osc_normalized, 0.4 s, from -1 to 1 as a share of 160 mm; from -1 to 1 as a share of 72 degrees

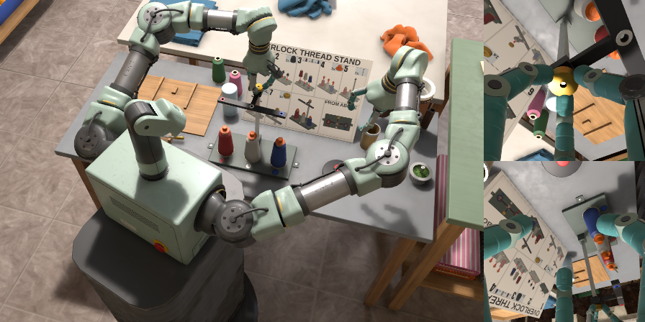R 569 -312 304, -5 29 -96, -78 59 22, 67, tips 0 -41 147, 36 21 147, -36 21 147. L 517 17 295, 0 0 -100, -98 -17 1, 21, tips 0 18 147, 17 -10 146, -16 -8 146. Base. Camera -374 -507 1321, 49 32 -81, 54 -84 -1

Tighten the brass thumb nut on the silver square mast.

[0.000, 0.000, 0.000, 0.000, 0.000, 0.000, 0.05, 0.000, 0.000, 0.000, 0.000, 0.000, 0.000, 0.000, 0.000, 0.000, 0.004, -0.002, 0.005, 0.004, 0.005, -0.088, 0.91, 0.000, 0.000, 0.000, -0.003, -0.007, 0.000, 0.003, -0.009, 0.000, 0.000, 0.000, 0.000]
